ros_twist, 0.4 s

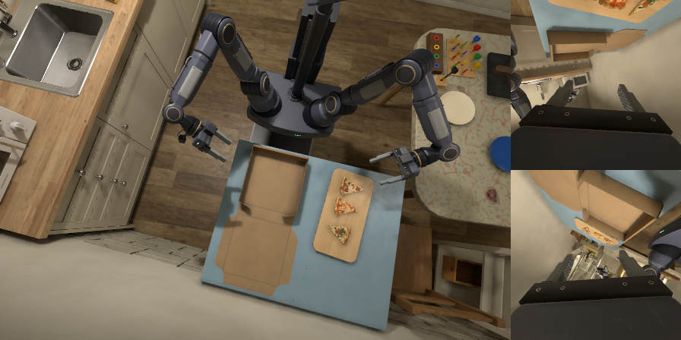R 432 -222 1102, 23 82 -52, -84 -10 -53, 87. L 368 358 1079, 48 -80 -37, 87 39 29, 85. Base. Camera 647 -54 1969, -19 -5 -98, -24 97 0

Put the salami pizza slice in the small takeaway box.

right_twist: {linear: {x: 0.059, y: 0.017, z: -0.054}, angular: {x: -0.54, y: -0.32, z: 0.34}}
right_gripper: {position: 0.082}
left_twist: {linear: {x: 0.008, y: -0.020, z: -0.034}, angular: {x: 0.55, y: -0.23, z: -0.39}}
left_gripper: {position: 0.079}
cmd_vel: {linear: {x: 0.000, y: 0.000}, angular: {z: 0.000}}
